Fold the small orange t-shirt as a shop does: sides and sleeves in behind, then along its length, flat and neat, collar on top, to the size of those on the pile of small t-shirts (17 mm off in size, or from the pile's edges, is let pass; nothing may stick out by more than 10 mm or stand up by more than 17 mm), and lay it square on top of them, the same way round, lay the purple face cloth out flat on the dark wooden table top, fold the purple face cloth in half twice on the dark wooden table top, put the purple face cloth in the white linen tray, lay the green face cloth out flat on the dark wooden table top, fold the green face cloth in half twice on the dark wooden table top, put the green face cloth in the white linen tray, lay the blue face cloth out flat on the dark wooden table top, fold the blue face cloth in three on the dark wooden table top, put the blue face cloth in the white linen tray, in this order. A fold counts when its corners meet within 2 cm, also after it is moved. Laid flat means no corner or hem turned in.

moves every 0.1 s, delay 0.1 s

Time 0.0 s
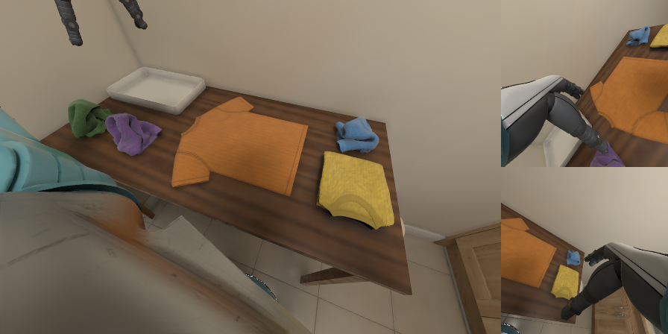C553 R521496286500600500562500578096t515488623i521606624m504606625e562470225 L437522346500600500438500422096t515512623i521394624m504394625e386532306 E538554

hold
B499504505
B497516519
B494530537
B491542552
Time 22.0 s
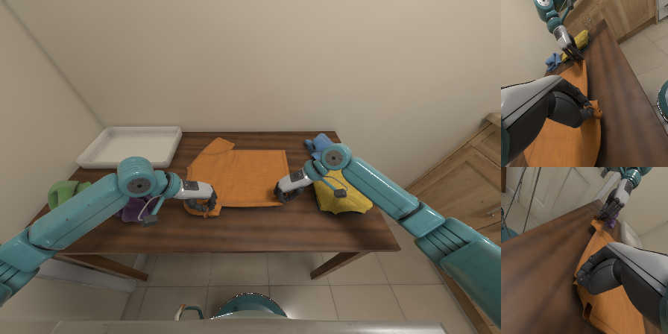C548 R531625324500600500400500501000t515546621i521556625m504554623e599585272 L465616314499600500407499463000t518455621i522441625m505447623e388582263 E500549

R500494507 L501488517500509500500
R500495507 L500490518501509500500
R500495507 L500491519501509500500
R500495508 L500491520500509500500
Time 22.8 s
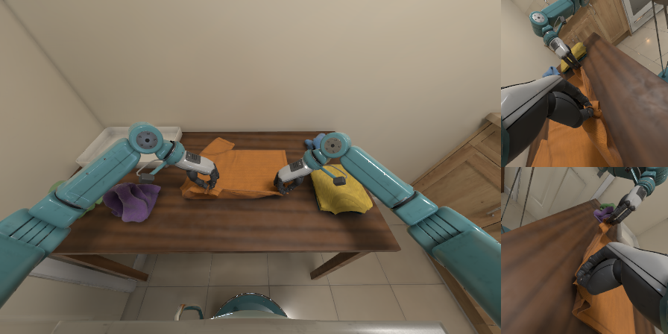C548 R532621331500600500400500501000t515546621i521556625m504554623e596582277 L465609330500600500401500488000t519455621i522441625m505447623e397578278 E500549

R500499504 L500499510500504501500
L500499504
hold
R500500500
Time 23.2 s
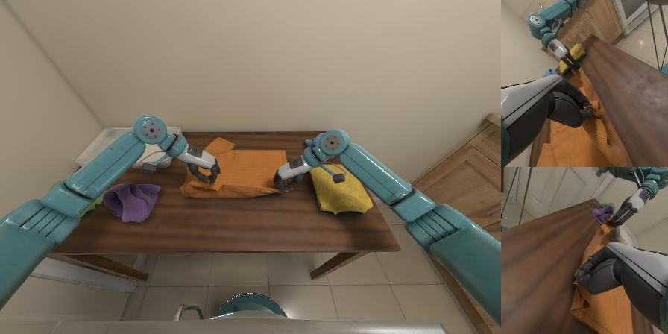C548 R532621332500600500400500501000t515546621i521556625m504554623e595582278 L465608333499600500400499492000t519455621i522441625m505447623e399577280 E500549

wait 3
L500501500
hold
L499501500
hold
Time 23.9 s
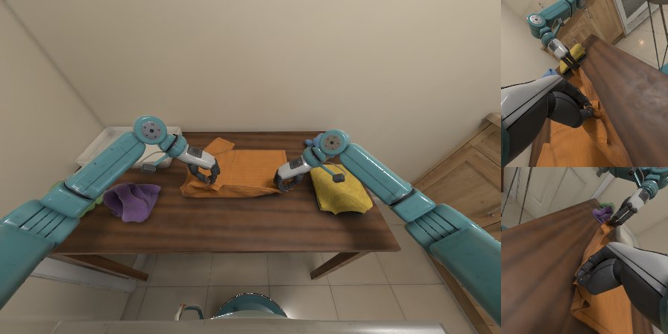C548 R532621332500600500400500501000t515546621i521556625m504554623e595582278 L465609333499600500400499492000t519455621i522441625m505447623e399577280 E500549

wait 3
R500500499
R500500498 L500500498 B502500500
R500500496 L501500495 B504500500
R500500494 L501500494 B506500500
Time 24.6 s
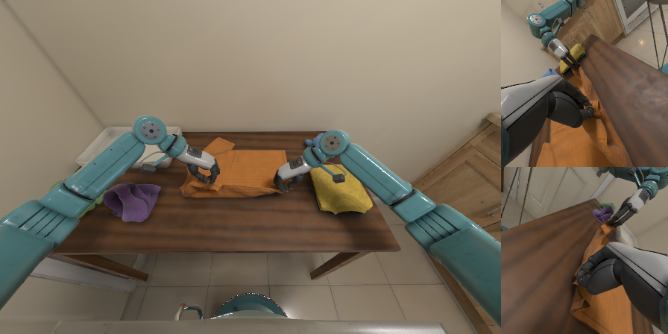C548 R532621332500600500400500501000t515546621i521556625m504554623e596582278 L465609332499600500400499491000t519455621i522441625m505447623e398577280 E500549

R500500492 L500500492 B508500500
R501500490 L500500490 B510500500
R501501488 L500501488 B512500500
R501501487 L501501487 B513500500
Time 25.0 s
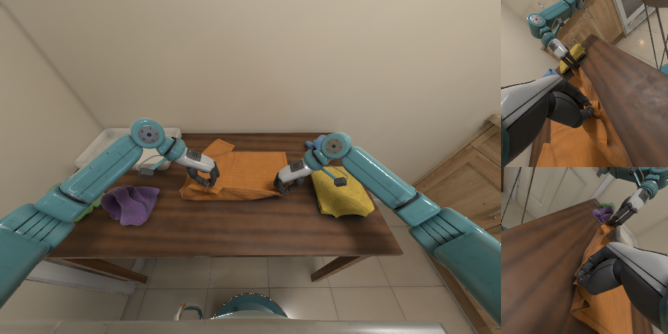C548 R532621328500600500400500501000t515546621i521556625m504554623e598583275 L465609328499600500400499491000t519455621i522441625m505447623e396578278 E500549

R500500485499500500500i498476488 L500500486 B514500500
R500499485 L500500485 B515500501
R500500484t504527485 L500500484500501499500 B516500501
R500501484 L501500484 B516500500
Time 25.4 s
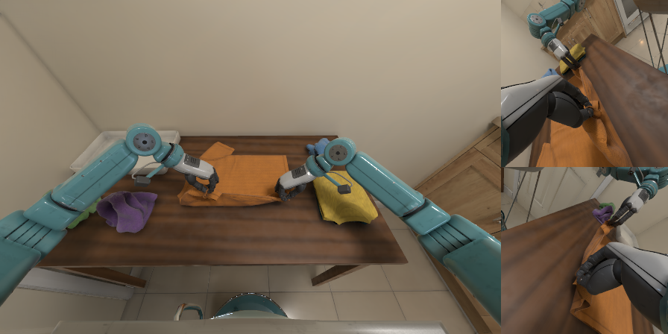C548 R532621322500600500400500501000t516546621i523556625m504554624e601584272 L465609322499600500400499492000t519455621i522441625m505447623e393578274 E500549

R501500484m500490495 L501500484 B516500500
R501500484 L501500484 B515500500
R501500484 L500500485 B514500500
R500500485t504527484 L500500485 B514501500
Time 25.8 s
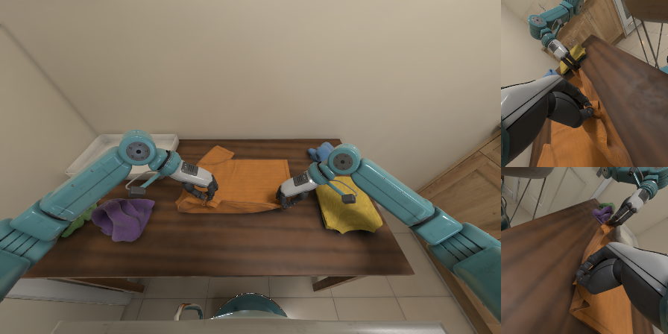C548 R532621316500600499400500501000t516546621i523556625m503553623e604584268 L465609316500600500400500492000t519455621i522441625m505447623e391579271 E500549

R500500487 L500500486 B513501501
R500500488 L500500489 B512500501
R500500489 L501500490 B510500500
R501500491 L501500491 B508500500
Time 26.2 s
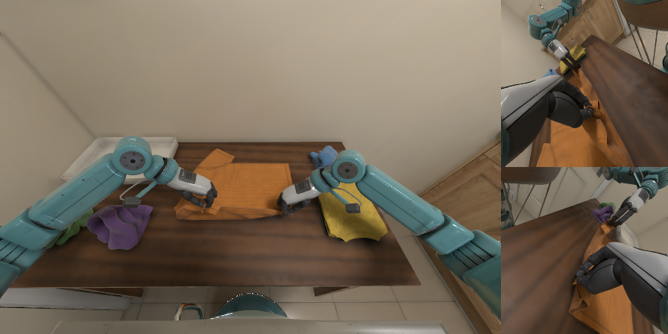C548 R532621310500600499400500501000t516546621i523556625m503553623e606584264 L465609311500600501400500492000t519455621i522441625m505447623e389579267 E500549

R500500494 L500500493 B506500500
R500500496 L499500496 B504500500
L500500498
hold
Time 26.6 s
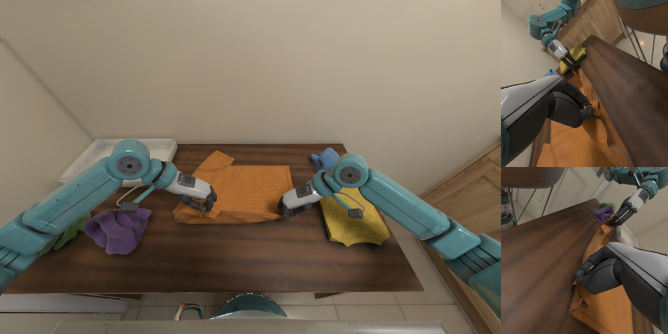C548 R532621307500600499400500501000t516546621i523556625m503553623e607584263 L465609308500600500400500492000t519455621i522441625m505447623e388579266 E500549

hold
hold
R500500500
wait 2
L500500501
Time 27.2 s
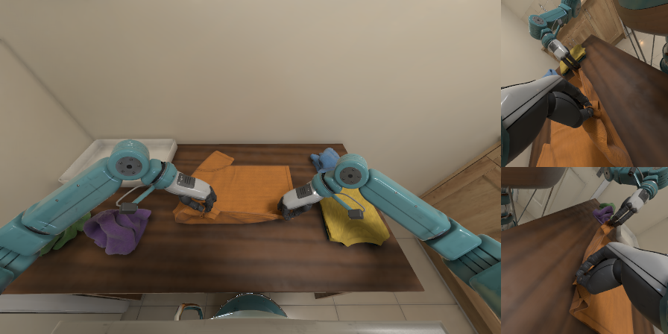C548 R532621307500600499400500501000t516546621i523556625m503553623e607584263 L465609308500600500400500492000t519455621i522441625m505447623e388579266 E500549

R500500502497500500500 L500501505499501500500
R500501505494500500500 L500502510497502500500
R500502508490500500500 L501504516496503500500
R500503509487500500500 L501506521495504499500
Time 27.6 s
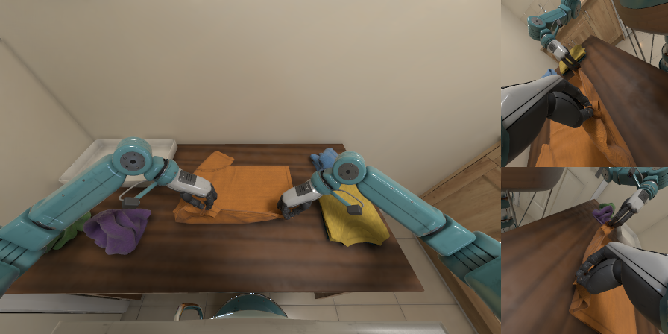C548 R532621308500600491400500501000t516546621i523556625m503553623e605584266 L466610312500600497400499495000t519455621i522441625m505447623e390579269 E500549

R499503510486500500500 L501508523494504499500
R499504510486500500500 L501509522494504500500
R500504510486500500500 L501510521495504500500
R500504510486501500500 L500510520495504500500
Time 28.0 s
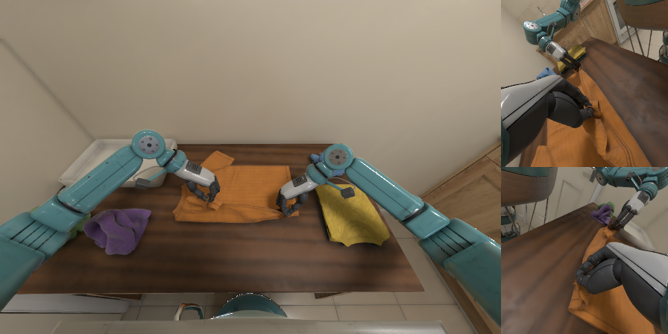C548 R532622312500596471400500501000t516546621i523556625m503553623e599584273 L466613320500599488400500501000t519455621i522441625m505447623e397580276 E500549

R500505510486501500500 L500510520494504499500
R500506510486500500500 L500511519494504499500
R500507510487500500500 L500513518494504499500
R499508509488500499500 L500514518495505499500
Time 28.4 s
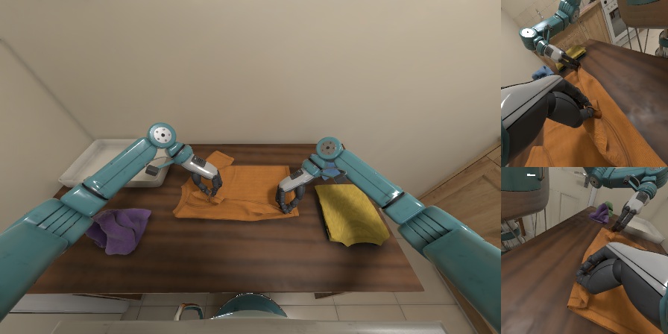C548 R532624315499588452400500501000t516546621i523556625m503553623e591584279 L466618328501598479400502507000t519455621i522441625m505447623e406579283 E500549

R499509509488500499500 L500516517494505499500i498525488
R500509509488500500500 L500517516494505499500
R500511509488500500500 L500518516495504499500
R500511508489500500500 L500518515495504500500
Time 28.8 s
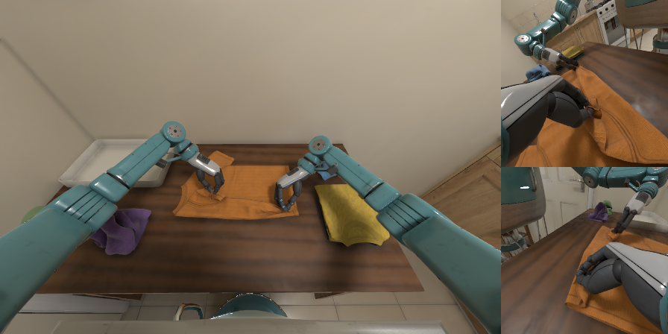C548 R532628318499578437400500501000t516546621i523556625m503553623e581581286 L466625335501596471401505513000t518455621i521441625m505447623e417577290 E500549

R500509507491500500500 L499516511495504500500
R501507505493500499500 L500512508497503500500
hold
R500502500 L499502501500500500500
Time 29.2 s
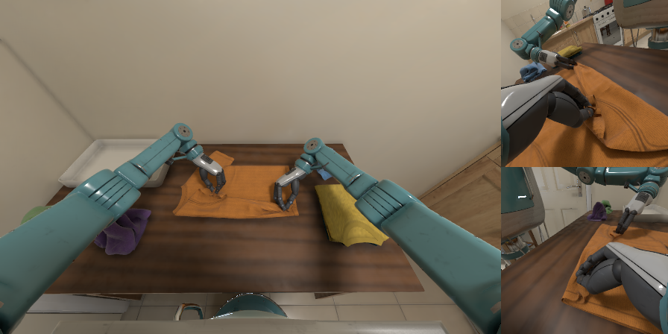C548 R532631320499571429400500501000t516546621i523556625m503553624e571578291 L466630338500594466402506518000t518455621i521441625m505447623e427573295 E500549

R500501500500500500500 L499501500
hold
hold
hold
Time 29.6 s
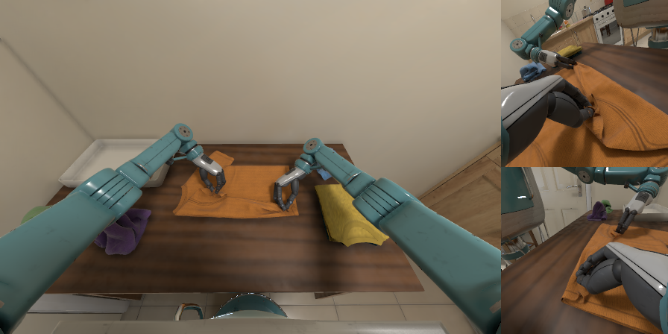C548 R532631320499571429400500501000t516546621i523556625m503553623e571578291 L466630338500594466402506517000t518455621i521441625m505447623e427573295 E500549

R500498499 L500496498
R500495498 L500491495
R500492496 L500485490
R501490495 L500481487
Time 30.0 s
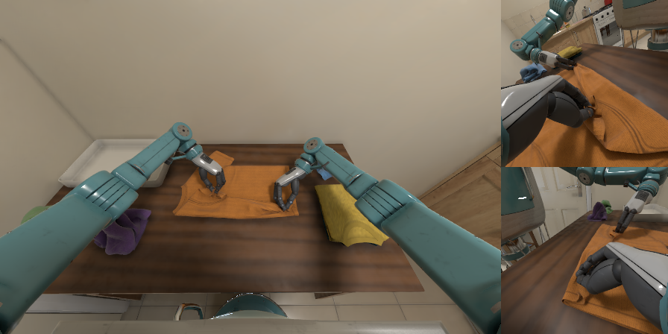C548 R532629319499571429400500501000t516546621i523556625m503553624e572578290 L466627336500594466402506517000t518455621i521441625m505447623e425574294 E500549

R500489494 L500481484
R500490493 L500482483
R500491492 L500485483
R500493491 L500486483
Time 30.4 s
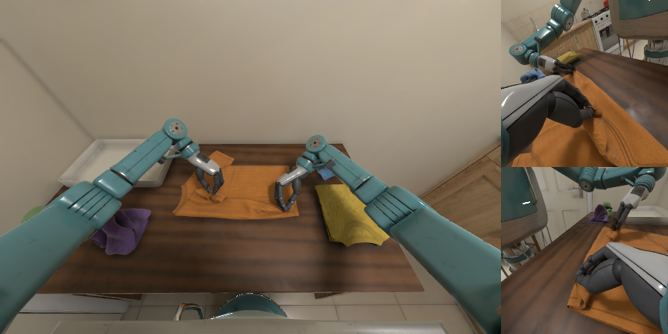C548 R532625316499571430400500501000t516546621i523556625m503553624e579581287 L466619329500594467402506517000t518455621i521441625m505447623e414577289 E500549

R500494490 L500487481
R500494490 L500487480
R500495488 L500488479
R500495487 L500488479e484500490
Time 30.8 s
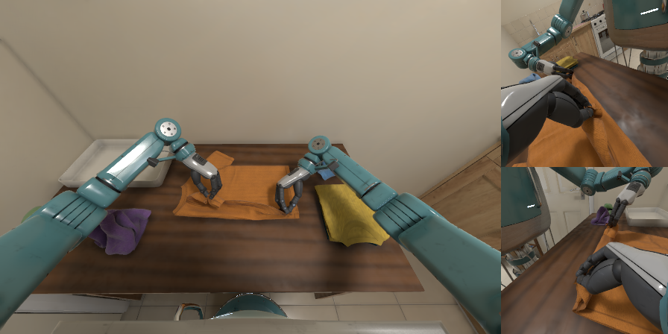C548 R532622313500571430400500501000t516546621i523556625m503553624e582582285 L466614322500594467402506517000t518455621i521441625m505447623e409579285 E500549

R500496486 L500491478
R500497485 L500493477
R500501483 L500497477
R501503482 L500499478
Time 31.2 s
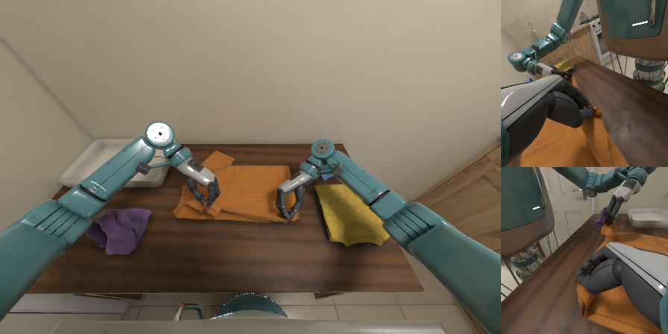C548 R532621306499571430400500501000t516546621i523556625m503553624e587585280 L466611313500594467402506517000t518455621i521441625m505447623e403579281 E500549

R500506484 L500501481
R500506488 L500502486
R500504494 L500502493
L500501498
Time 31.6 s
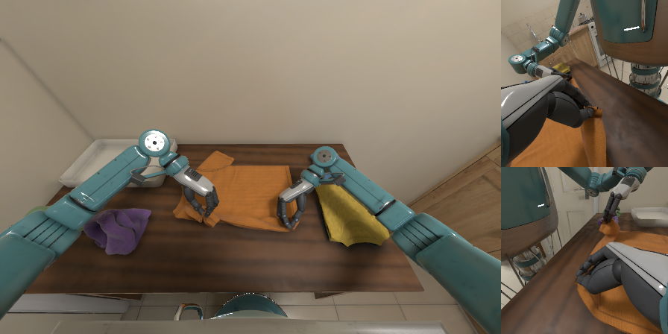C548 R532623300499571429400500501000t516546621i523556625m503553624e590588275 L466611306500594466402506517000t518455621i521441625m505447623e399581276 E500549

R500500500
hold
hold
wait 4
L500501496
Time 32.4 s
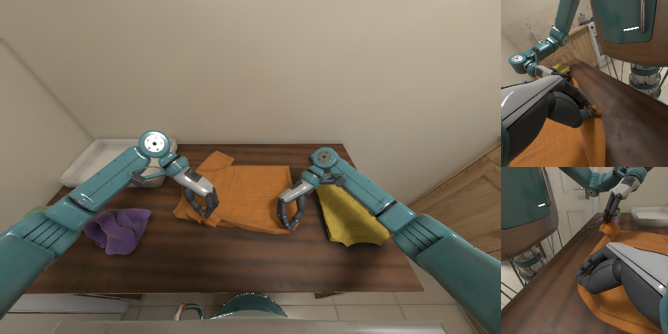C548 R532623300499571429400500501000t516546621i523556625m503553624e590588275 L466611305500594466402506517000t518455621i521441625m505447623e399581276 E500549

R500501499 L500503492
R500501498 L500506487
R500502497 L500508484
R500502498 L500510483
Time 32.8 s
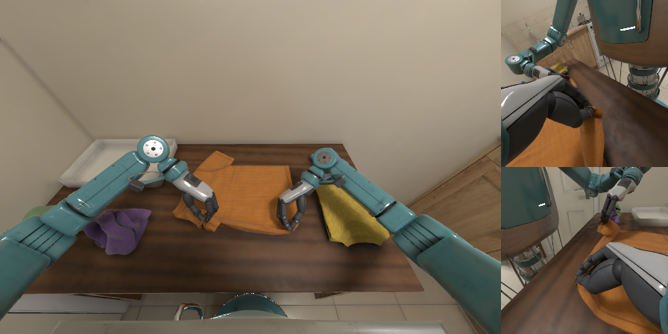C548 R532624300499571429400500501000t516546621i523556625m503553624e590588275 L466613301500594466402506517000t518455621i521441625m505447623e397582274 E500549

R500503498 L499511484
R500503499e502499501 L499511485
R500504499 L499511486
R500504500 L499510489
